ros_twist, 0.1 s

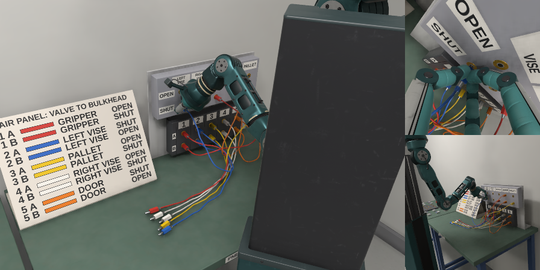R 357 414 221, 57 53 -63, 82 -42 39, 0, tips 0 -12 150, -1 0 146, -10 6 152. Base. Camera -675 63 739, 83 23 -50, 29 -96 5

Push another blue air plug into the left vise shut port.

twist: {linear: {x: 0.014, y: 0.026, z: -0.008}, angular: {x: 0.00, y: 0.00, z: 0.00}}
gripper: {position: 0.021}
thumb: {thumb_x: 0.000, thumb_y: 0.000, thumb_z: 0.000}
index: {index_x: 0.000, index_y: 0.000, index_z: 0.000}
middle: {middle_x: 0.000, middle_y: 0.000, middle_z: 0.000}
cmd_vel: {linear: {x: 0.000, y: 0.000}, angular: {z: 0.00}}
